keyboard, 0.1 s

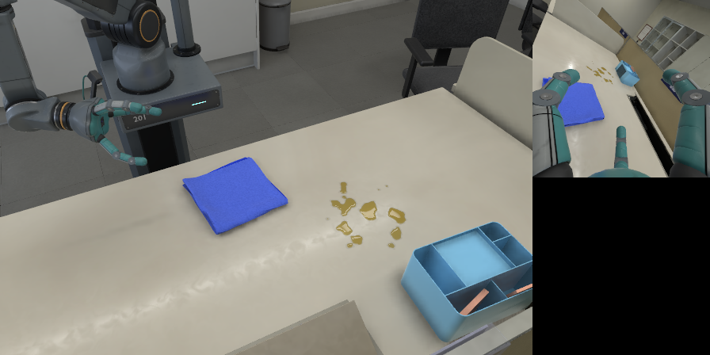R -261 525 685, 99 9 -12, -10 -16 -98, 128, tips 0 -72 147, 62 36 147, -62 36 147. Camera 768, 0 70 71, 100 0 0

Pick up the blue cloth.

> d15 f9 w4 k1 q1 j3 x15 thumb 0 3 0 index -5 -3 0 middle 5 -3 0
